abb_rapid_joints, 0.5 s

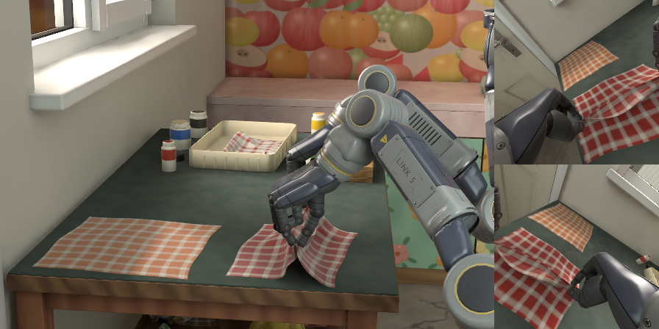R joints -68 30 59 120 -23 -95 -3, 442 -88 840, 0 13 -99, 100 -3 0, 0, tips 15 35 124, 17 50 125, 6 44 67, -10 42 59, -22 41 54. L joints 46 42 -73 120 25 -93 46, 447 113 842, 0 -13 -99, -100 3 0, 0, tips 16 -38 123, 17 -52 124, 7 -45 63, -10 -43 56, -22 -42 51. Torso joints 478. Base. Camera 370 1291 1278, 12 -96 -26, -99 -13 0
T_ROB_R: MoveAbsJ [-68.5,30.2,59.2,120.2,-23.1,-94.9,-2.7], vmax, fine, tool0;
T_ROB_R: g_MoveTo 0.0;
T_ROB_R: Set_thumb [15.1,34.7,123.8];
T_ROB_R: Set_index [16.9,49.7,124.8];
T_ROB_R: Set_middle [6.5,43.8,66.6];
T_ROB_R: Set_ring [-10.1,41.8,59.2];
T_ROB_R: Set_little [-21.9,41.0,53.6];
T_ROB_L: MoveAbsJ [46.1,41.6,-72.8,120.4,24.6,-93.0,46.4], vmax, fine, tool0;
T_ROB_L: g_MoveTo 0.0;
T_ROB_L: Set_thumb [16.4,-38.0,123.3];
T_ROB_L: Set_index [16.7,-52.0,124.1];
T_ROB_L: Set_middle [6.6,-44.8,62.7];
T_ROB_L: Set_ring [-10.0,-43.2,55.9];
T_ROB_L: Set_little [-22.0,-42.0,50.7];
Set_torso [478.2];
Set_base [0.0,0.0,0.0];

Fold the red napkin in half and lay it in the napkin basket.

T_ROB_R: MoveAbsJ [-68.0,30.8,58.8,120.3,-23.4,-95.4,-3.0], vmax, fine, tool0;
T_ROB_R: Set_thumb [15.1,38.0,123.1];
T_ROB_R: Set_index [17.1,47.5,124.0];
T_ROB_R: Set_middle [6.5,43.7,66.2];
T_ROB_R: Set_ring [-10.2,41.9,59.1];
T_ROB_R: Set_little [-21.5,41.0,53.7];
T_ROB_L: MoveAbsJ [45.8,41.8,-72.4,120.4,24.9,-93.3,46.5], vmax, fine, tool0;
T_ROB_L: Set_thumb [15.5,-44.7,121.1];
T_ROB_L: Set_index [17.7,-45.3,121.9];
T_ROB_L: Set_middle [6.5,-44.3,63.1];
T_ROB_L: Set_ring [-10.2,-43.1,55.6];
T_ROB_L: Set_little [-21.3,-41.3,51.2];
Set_base [0.0,-0.2,0.0];
